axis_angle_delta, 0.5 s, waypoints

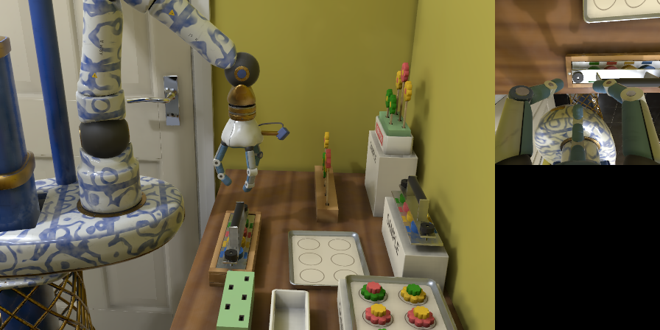R 358 -85 129, 0 0 -100, -74 -67 0, 50, tips 0 -33 146, 27 20 146, -28 17 146. Base. Camera 155 -1160 608, 18 91 -38, 98 -20 0

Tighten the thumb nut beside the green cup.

position: 0.1 0.1 5.7; rotation: 0.62 0.76 0.18 0.3; gripper: 5.9; thumb: 0.0 -0.5 0.0; index: 0.6 -0.1 0.1; middle: -0.5 0.2 0.0
base: 0.0 0.0 0.0
